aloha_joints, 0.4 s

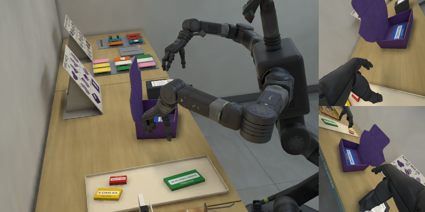R joints 106 78 -79 109 110 -61 -17, 482 -291 983, 12 13 -98, 66 73 18, 96, tips 15 -12 123, 23 104 125, 6 106 125, -10 40 66, -22 39 60. L joints 103 76 -83 109 97 -63 -4, 492 314 925, 1 0 -100, -80 60 -1, 85, tips 15 4 124, 24 -96 125, 7 -97 125, -10 -40 66, -21 -39 60. Torso joints 184. Base. Camera 258 1755 1643, 14 -91 -38, -99 -12 -8
[1.801, 1.323, -1.441, 1.894, 1.693, -1.100, -0.077, 0.89, 0.015, 0.004, 0.124, 0.024, -0.096, 0.125, 0.007, -0.097, 0.125, -0.010, -0.040, 0.066, -0.021, -0.039, 0.060, 1.857, 1.359, -1.381, 1.898, 1.925, -1.062, -0.299, 1.00, 0.015, -0.012, 0.123, 0.023, 0.104, 0.125, 0.006, 0.106, 0.125, -0.010, 0.040, 0.066, -0.022, 0.039, 0.060, 0.184, 0.000, 0.000, 0.000]

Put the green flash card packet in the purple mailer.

[1.747, 1.505, -1.395, 1.809, 1.961, -1.205, -0.591, 0.89, 0.015, 0.004, 0.124, 0.023, -0.097, 0.125, 0.007, -0.097, 0.125, -0.010, -0.040, 0.066, -0.021, -0.039, 0.060, 1.857, 1.358, -1.382, 1.897, 1.925, -1.062, -0.298, 1.00, 0.015, -0.011, 0.123, 0.024, 0.106, 0.125, 0.006, 0.106, 0.125, -0.010, 0.040, 0.067, -0.021, 0.039, 0.060, 0.184, 0.000, 0.000, 0.000]
